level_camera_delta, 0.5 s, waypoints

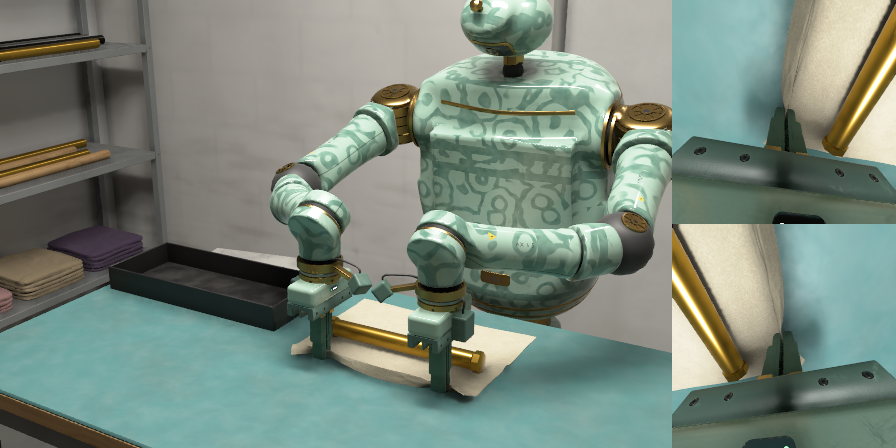R -32 591 1188, -1 100 -1, -53 -1 -85, 2. L 139 591 1079, 2 100 0, 53 -1 85, 2. Camera 604, 0 31 95, 100 2 0

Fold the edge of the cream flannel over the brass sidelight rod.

R522463536493500504498 L524463537493500505498
